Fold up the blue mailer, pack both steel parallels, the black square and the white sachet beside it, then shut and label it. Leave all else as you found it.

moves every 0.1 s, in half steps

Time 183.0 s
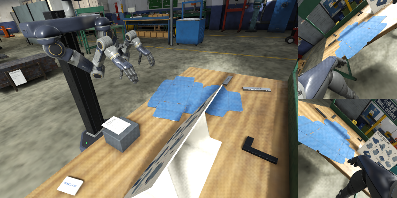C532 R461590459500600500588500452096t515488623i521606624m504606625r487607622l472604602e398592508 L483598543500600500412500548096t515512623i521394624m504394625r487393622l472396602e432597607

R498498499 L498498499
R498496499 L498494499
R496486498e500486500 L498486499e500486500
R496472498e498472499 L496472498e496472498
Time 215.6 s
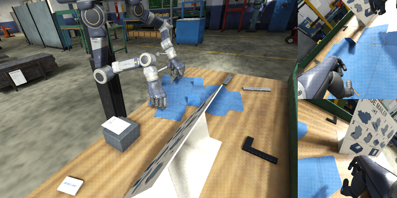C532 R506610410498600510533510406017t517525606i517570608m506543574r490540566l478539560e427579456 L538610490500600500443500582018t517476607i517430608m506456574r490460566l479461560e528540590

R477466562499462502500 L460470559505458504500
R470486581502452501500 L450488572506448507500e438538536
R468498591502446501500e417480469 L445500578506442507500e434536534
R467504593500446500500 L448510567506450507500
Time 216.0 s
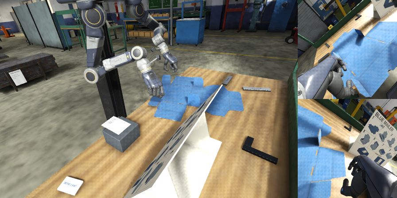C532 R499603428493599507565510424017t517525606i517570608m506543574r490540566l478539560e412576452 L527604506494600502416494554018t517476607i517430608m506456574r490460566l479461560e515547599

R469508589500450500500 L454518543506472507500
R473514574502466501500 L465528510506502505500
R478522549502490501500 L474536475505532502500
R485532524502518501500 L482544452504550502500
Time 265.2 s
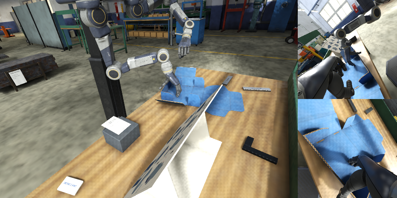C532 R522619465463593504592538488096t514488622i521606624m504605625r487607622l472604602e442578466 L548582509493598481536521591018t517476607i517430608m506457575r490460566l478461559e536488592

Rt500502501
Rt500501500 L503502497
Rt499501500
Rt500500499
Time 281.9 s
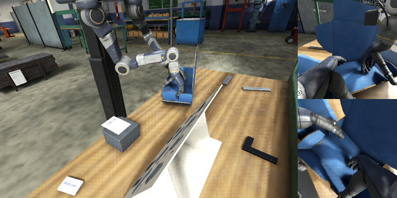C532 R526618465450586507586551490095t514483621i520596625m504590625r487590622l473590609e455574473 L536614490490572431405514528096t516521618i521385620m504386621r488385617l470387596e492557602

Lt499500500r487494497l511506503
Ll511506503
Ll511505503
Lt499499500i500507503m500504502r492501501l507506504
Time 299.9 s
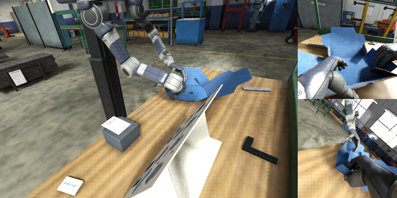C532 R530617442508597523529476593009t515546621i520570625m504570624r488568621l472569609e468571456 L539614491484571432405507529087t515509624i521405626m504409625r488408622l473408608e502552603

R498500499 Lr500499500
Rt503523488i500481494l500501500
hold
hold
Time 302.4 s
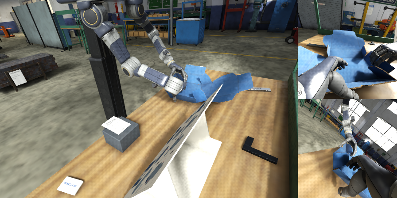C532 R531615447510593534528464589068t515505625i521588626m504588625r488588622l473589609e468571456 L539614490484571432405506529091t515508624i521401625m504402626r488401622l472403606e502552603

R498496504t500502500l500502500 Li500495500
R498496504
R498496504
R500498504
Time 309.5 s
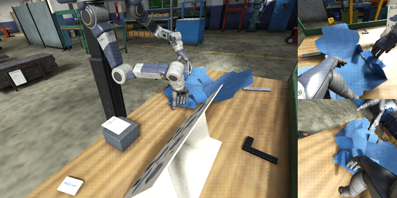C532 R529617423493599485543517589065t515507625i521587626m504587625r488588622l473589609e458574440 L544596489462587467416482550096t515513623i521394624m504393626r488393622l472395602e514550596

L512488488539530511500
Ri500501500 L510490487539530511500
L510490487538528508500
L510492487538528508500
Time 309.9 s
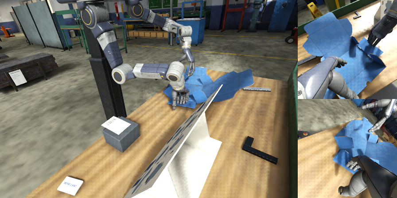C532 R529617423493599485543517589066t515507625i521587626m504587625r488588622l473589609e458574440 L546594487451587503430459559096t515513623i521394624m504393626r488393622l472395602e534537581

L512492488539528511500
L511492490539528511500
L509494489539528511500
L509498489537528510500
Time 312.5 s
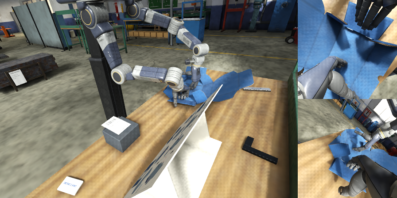C532 R532618435503600506544493589065t515507625i520587626m504587625r488588622l473589609e456575443 L552614485451565558459424550096t515513623i521398626m504398626r488396622l472395602e541534537

R515518531514500493500 L495522506i500495498m499495498r500497499
R508522512 Li500492497m499493498
R503524503499500502500 Li501490496m500491498r500493498
R500522500497500503500 Li501487496m500489499r500492498
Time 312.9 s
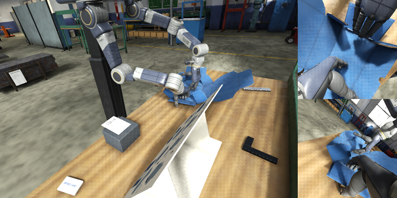C532 R534623439505599512544487589065t515507625i520587626m504587625r488588622l473589609e457575443 L552615484452566557458425551096t515513623i521402627m504400625r488399623l472395602e541534537

R498512495495500502500 Li501486495m500488499r500491497
R493510490 Li501485494m500487498r500490497
R493508486497500501500t499498500i501499500 Li501484494m500487498r500490497
R492506483497500503500 Li500483493m499486498r499490497
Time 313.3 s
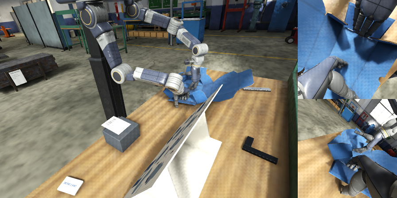C532 R534624438505599509544490589064t516510625i521589625m504589625r488588622l473589609e457575443 L552614484452567557458425551096t515513623i521400626m504398625r488397622l472395602e541534537

R495500487495500502500t499495500 Li500483493m499485498r499489497
R497492492495500502500t499494500i500497500m499496500 Li500482492
R496484494494500504500t500498500m499494500 Li501481492m499484497r499489497
R497480492491500505500t500501500i500496500m499493500 Li501480491m499484497r499489497
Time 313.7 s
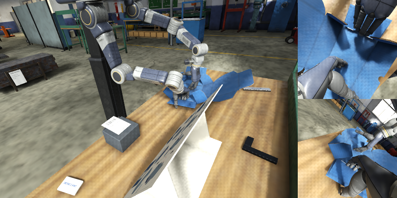C532 R533622436503600505544494590071t515505625i521589625m504593626r488588622l473589609e457575443 L552614485452566558458425551096t515513623i521399626m504397625r488395622l472395602e541534537

R498480490489500506500m500491499 Lm499483497r499488496
R496480489486502507500i499500500m501496499 Li501480491m499483497
R495474487483500508500i500501500m501501500 Li501479490m499482496r499488496
R494468484485500509500m500503500
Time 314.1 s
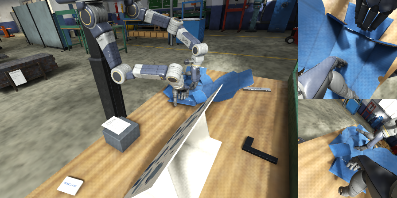C532 R531617433498600495544506589064t515506625i521587625m504585625r488588622l473589609e457575443 L552614485452566558458425551096t515513623i521398625m504396625r488394622l472395602e541534537

R492466479490500507500 Li501478489m499482496r499488496
R488470473m500501500 Li501478489m499481496
R484478467505506498500 Li501478489r499488496
R481484461511512496500 Li501477489m499481496
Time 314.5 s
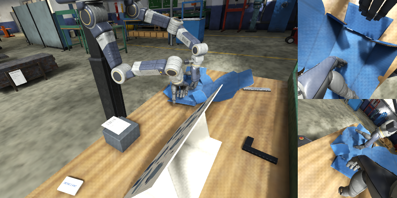C532 R528610428496600492546509588066t515506625i521587625m504587625r488588622l473589609e457574441 L552614485452566558458425551096t515513623i521397625m504395625r488394622l472395602e541534537

R479490460511514494500
R477496459511514494500 Li501477488m499481496
R479504460512512492500 Li501478489m499480496
R481512461512512492500 Li501480491r499489495
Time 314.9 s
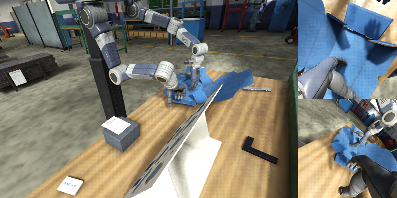C532 R523609419501600501555498583066t515506625i521587625m504587625r488588622l473589609e455575440 L552614485452566558458425551096t515513623i521395623m504395625r488393622l472395602e541534537

R482518463509512495500
R485516471506510496500 Li501481491
R496490498 Lm499479495
R507460523503502499500 Li501482491r499491497
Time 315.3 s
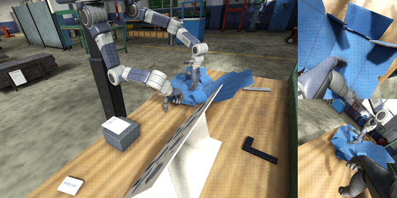C532 R520610414505600506560492579066t515506625i521587625m504587625r488588622l473589609e453576440 L552614485452566558458425551096t515512623i521395624m504396626r487392620l472395602e541534537

R506448536 Li501485493m499478494
R500448539 Li501487495
R496450542 Li500490497m499477494r499491498
R495456540 Li500492498
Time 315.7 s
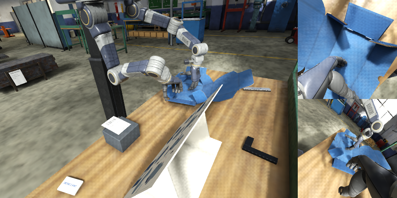C532 R520598423506600507561491579066t515506625i521587625m504587625r488588622l473589609e452576443 L552614485452566558458425551096t515512623i521395623m504396626r487392621l472395602e541534537

R497474525 Li500494498m499476493r500492498
hold
Li500495498
R503502499 Li500497499m499475492
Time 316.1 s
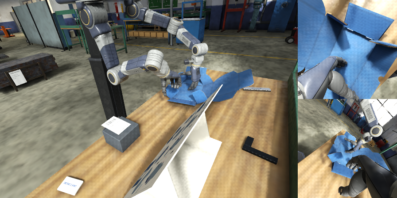C532 R519595426506600507561491579066t515506625i521587625m504587625r488588622l473589609e451577444 L552614484453567558457425551096t515512623i521396624m504396626r488393622l472395602e541534537

Li499499500m499474492
Li499500500
Li499501500m499473491
R506502501 Lm499472491r499490496
hold
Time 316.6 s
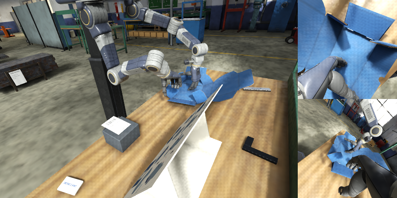C532 R519595426505600507561491579066t515506625i521587625m504587625r488588622l473589609e451577443 L552614484453567558457425551096t515513623i520398624m504397626r488394622l472395602e541534537

Li500498500m498471490
Li500500501m498470490
Li501499500m498469490r499489496
R512502508494494504500 Li501496498m498469489
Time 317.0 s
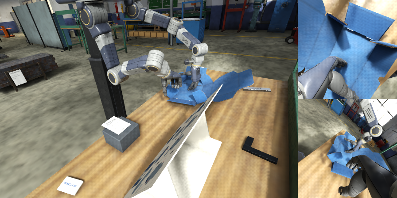C532 R520595426505600507560492579066t515506625i521587625m504587625r488588622l473589609e451577443 L552614484453566558457425551096t515513623i521398625m504396626r488394621l472395602e541534537

R534508522482484511500 Li501495498
R552512536473478516500 Lm498469489
R555516543469478519500 Li501498500m498469489r499490497
R550520545469482519500 Li501499500
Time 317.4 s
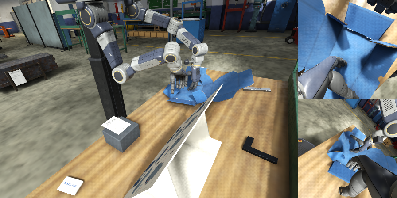C532 R529598433493599486547516587066t515506625i521587625m504587625r488588622l473589609e459574441 L552614484453566558457425551096t515513623i521397625m504396625r488393621l472395602e541534537

R544526548468486516500
R538536548471492515500
R529548544475496513500 Li501500500
R519558535479498508500
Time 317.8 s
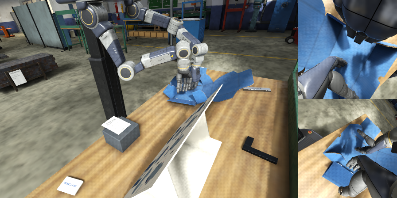C532 R536607442483592465539539584066t515506625i521587625m504587625r488588622l473589609e466571443 L552614484453566558457425551096t515513623i521398625m504396625r488393621l472395602e541534537

R511568520487500505500 Li501501500m498468489
R504566506492500503500 Li500502500
R499548497 Li500498500
R496528489 Li499496499
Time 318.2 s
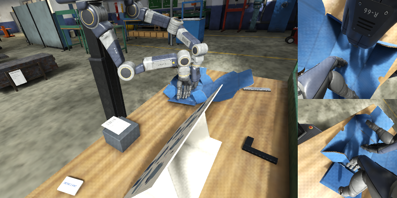C532 R536619443481590460538545581066t515506625i521587625m504587625r488588622l473589609e465572444 L552614484453566558457425551096t515513623i522398625m504396625r488393621l472395602e541534537

R493512481
R490504478 Li500496498m498468488r499490498
R490502478
R490500478r499500500
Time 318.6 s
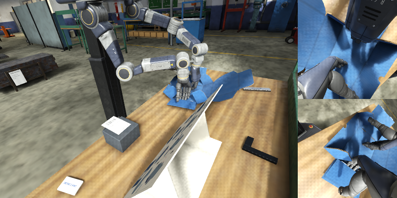C532 R535619439482590460538543582069t515506625i521591625m504590625r488589622l473589609e463573444 L552614484453567558457426551096t515513623i521398625m504395625r488394623l472395602e541534537

R490498478i500496501
R489496480m500495500 Li500496499r498489496
R491494481499502502500i501492501r500498500
R491492481501502503500i501490501m500491501r500497500
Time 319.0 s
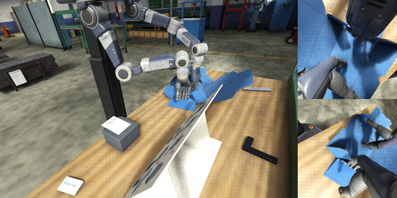C532 R534617438483591462539542582072t515506625i520594625m504594625r487590621l473589609e462573443 L552614485453567558457426552096t515513623i521396625m504394624r488393622l472395602e541534537

R491490481501500503500i501488501m500489501r500496500 Lm497470489r498490495
R490488478502500501500i501487500m500488500 Li500498499
R487488475504502500500i501486500m500487499r500497500 Lm497471490
R487492475504502502500i501487500m500488499 Li500497499
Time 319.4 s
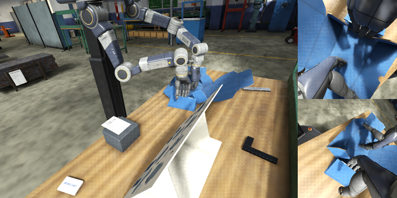C532 R533612436486593466539536584068t515506625i521589625m504589625r487587621l473589609e462573442 L552614485453567557457426552096t515513623i521396624m504394624r487392621l472395602e541534537

R490502478i501487501m500488500
Ri500498501m500498501
Ri500506500m500506501r500501500 Li501496499m498471491r499491497
Ri500507500m500507500r500502500 Li501495498
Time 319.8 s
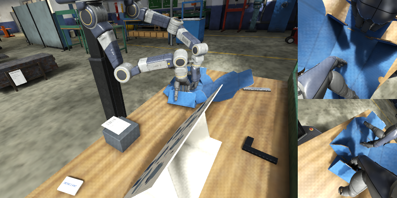C532 R532613433484593466539538584062t515507625i521584626m504584626r487587621l473589609e461573442 L552614484452567558457425551096t515512623i520397625m503395624r487392621l472395602e541534537

Ri500505500 Lm499472491r500492498
Li501494498
R504500502
R503500503 Li501493497
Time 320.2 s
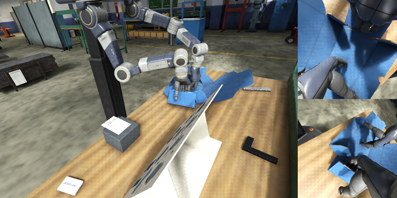C532 R532613434484593466539538584065t515507625i521587626m504587625r487588621l473589609e462573442 L552614484453567558457426551096t515512623i521396625m504394625r487392621l472395602e541534537

hold
Lm499473492r500492498
Li501493497
R502500496503500499500 Li501492497r500492498
R494486480514500493500 Lm498473492
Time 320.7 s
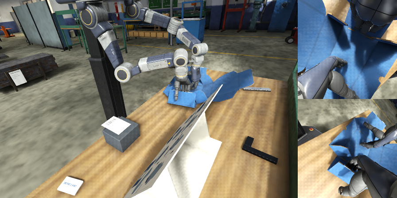C532 R532612434484593466539537584065t515507625i521587626m504587625r487588621l473589609e462573442 L552614484453567558457426551096t515512623i522396625m504395625r488393622l472395602e541534537

R485472460525502487500 Li500492497
R481478454531502485500 Li500492497r499493497
R480492456530500487500
R480502458527502488500
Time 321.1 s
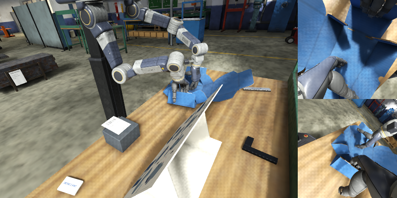C532 R529608427493598484542517589065t515507625i521587626m504587625r487588621l473589609e459573439 L552614484453567557457426551096t515512623i521395624m504394625r487392622l472395602e541534537

R480506458525508489500
R477510459520514489500
R477514459517516492500 Li500491496
R478520462511518494500 Lr500494498
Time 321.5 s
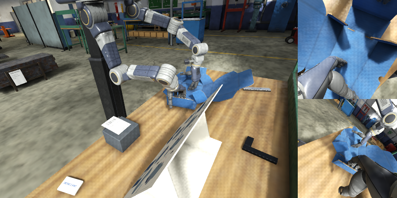C532 R523610417502600504551496586066t515507625i521587626m504588625r487588621l473589609e456574437 L552614484453567557457426551096t515512623i521395625m504394625r487392621l472395602e541534538

R478524466505518498500
R480528471499516502500 Lm499474492
R486530474494514504500
R489532480490512508500 Li500490496r500495498
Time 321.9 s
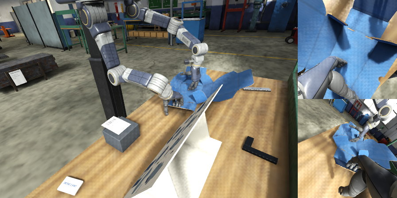C532 R519616410503600504561495579066t515507625i521587626m504588625r487588621l473589609e453575438 L552614484453567557457426551096t515512623i521395625m504394625r487392621l472395602e541534537

R492532488486510511500
R496526494487506509500 Lr501495498
R500518496490502507500
hold
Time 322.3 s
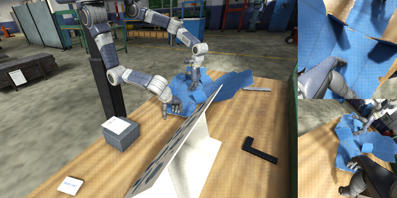C532 R517621408496600495565506576066t515507625i521587626m504588625r487588621l473589609e451576439 L552614484452567557457426551096t515512623i521395624m504394625r487392621l472395602e541534538

Li500490496r501496499
R504484502503496497500m500498501 Lr501497499
R505462504507492494500
R505434502510490493500m500499500
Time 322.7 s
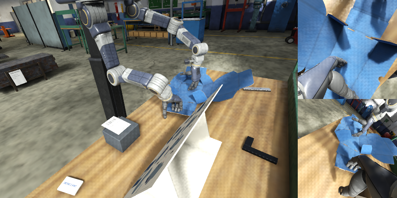C532 R518617408498600497562503578065t515507625i521587626m504586626r487588621l473589609e452575439 L552614484452567557457426551096t515512623i521395624m504394625r487392621l472395602e541534538

R505416504509490495500m500501500
R503418519509490495500 Li500489495r501498499
R501432538509490495500m500501500
R499448561511490496500
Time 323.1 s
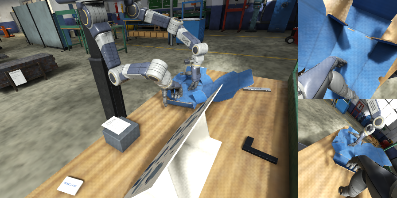C532 R518602411503600503557496582065t515507625i521587626m504587626r487588621l473589609e455574437 L552614484452567557457426551096t515512623i521395625m504394625r487392621l472395602e541534538

R499462581511488494500 Lm500474492r501498500
R498470591511486494500
R497474595513486495500 Lr501499500
R498474596513488495500 Li500488494
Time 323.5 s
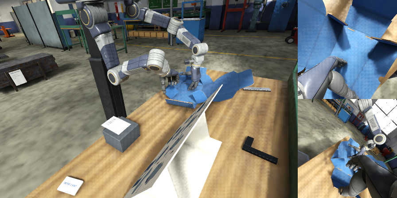C532 R517592432507599513547486587066t515507625i521587626m504587626r487588621l473589609e451577443 L552614484453567557457426551096t515512623i521395625m504395625r488392621l472395602e541534537

R499474590511488494500 Lr500499500
R501484557509492495500
R502496521 Li499487494
Lm499475493r500500501
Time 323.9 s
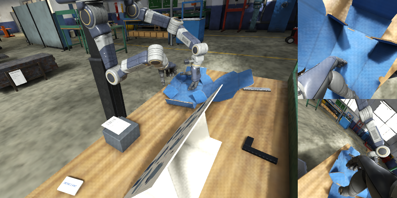C532 R516588445509598519542479589066t515507625i521587626m504587626r487588621l473589609e448578447 L552614484453567557457426552096t515512623i521395625m504395625r488392621l472395602e541534537

hold
hold
Li499486493
R501502498 Lr500499499
hold
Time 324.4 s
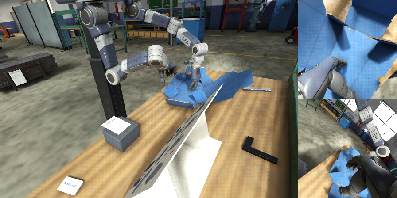C532 R516588445509598519542479588066t515507625i521587626m504587626r487588621l473589609e448578447 L552614484453567557457426552096t515512623i521395625m504395625r488393622l472395602e541534537

hold
R503502499 Li500485493
hold
Lm500474493
Rt500499500i499501500 Lr500501500
Rt500496500i498505500m500491498r500494499l500499500 Li500485493
